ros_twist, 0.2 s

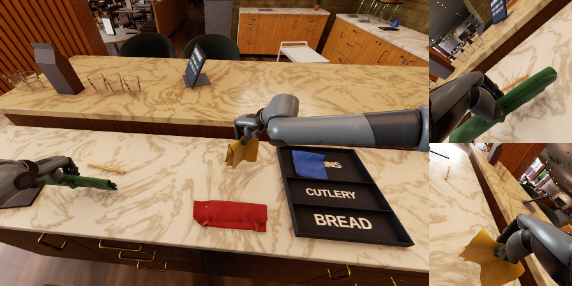R 600 -49 186, 3 3 -100, 73 69 4, 0, tips 16 36 124, 24 51 125, 6 53 125, -13 48 121. L 418 550 112, 3 1 -100, -100 -1 -3, 0, tips 17 -36 122, 24 -52 125, 6 -51 123, -13 -51 121. Base. Head 6 46. Camera 130 8 644, 69 7 -72, 10 -100 0

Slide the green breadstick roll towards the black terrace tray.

right_twist: {linear: {x: 0.020, y: -0.131, z: 0.005}, angular: {x: 0.02, y: -0.04, z: -0.66}}
right_gripper: {position: 0.000}
right_thumb: {thumb_x: 0.000, thumb_y: 0.000, thumb_z: 0.000}
right_index: {index_x: 0.000, index_y: 0.000, index_z: 0.000}
right_middle: {middle_x: 0.000, middle_y: 0.000, middle_z: 0.000}
right_ring: {ring_x: 0.000, ring_y: 0.000, ring_z: 0.000}
left_twist: {linear: {x: 0.000, y: 0.000, z: 0.000}, angular: {x: 0.00, y: 0.00, z: 0.00}}
left_gripper: {position: 0.000}
left_thumb: {thumb_x: 0.000, thumb_y: 0.000, thumb_z: 0.000}
left_index: {index_x: 0.000, index_y: 0.000, index_z: 0.000}
left_middle: {middle_x: 0.000, middle_y: 0.000, middle_z: 0.000}
left_ring: {ring_x: 0.000, ring_y: 0.000, ring_z: 0.000}
cmd_vel: {linear: {x: 0.000, y: 0.000}, angular: {z: 0.00}}
head: {pan: 0.00, tilt: 0.00}
